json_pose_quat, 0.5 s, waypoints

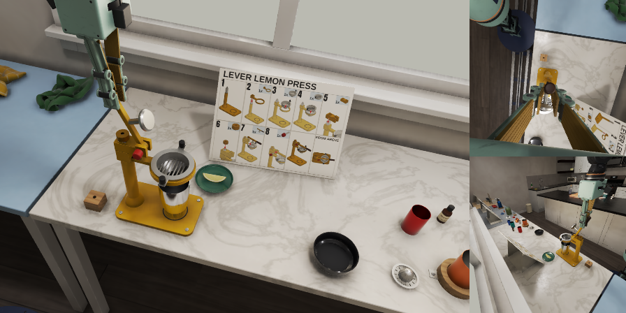R 450 -394 384, 0 -2 -100, 100 0 0, 20. Base. Camera -138 -768 879, 70 11 -71, 23 -97 8
{"arm": {"position": [0.450, -0.394, 0.384], "rotation": [0.006, 0.707, 0.707, -0.006], "gripper": 0.020}, "base": [0.000, 0.000, 0.000]}

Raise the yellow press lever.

{"arm": {"position": [0.449, -0.378, 0.379], "rotation": [0.002, 0.710, 0.705, 0.001], "gripper": 0.016}}
